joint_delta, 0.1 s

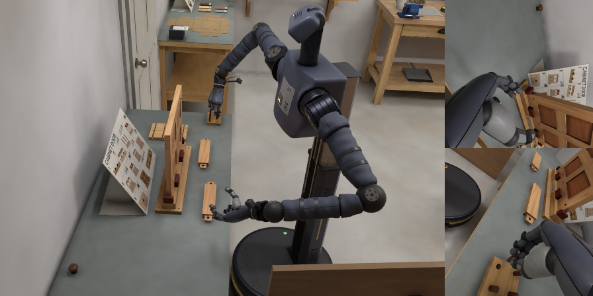R joints 54 97 -109 82 -21 49 47, 249 -561 77, 5 -5 -100, 37 93 -3, 0, tips 15 41 124, 24 57 125, 6 51 124, -10 42 57, -22 41 52. L joints -30 59 4 113 115 -26 62, 434 269 212, 33 -94 4, -65 -20 74, 67, tips 15 -6 124, 24 -88 126, 6 -88 126, -10 -40 66, -22 -39 59. Torso joints 792. Base. Camera 759 1440 1268, -22 -80 -56, -97 23 5

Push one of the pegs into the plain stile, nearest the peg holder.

R538533481617443371474500t502509497i498491497m500499499r499501499l501499501 L499501501500501500500501t500500500m500500500r500500500l501500499 B500500500
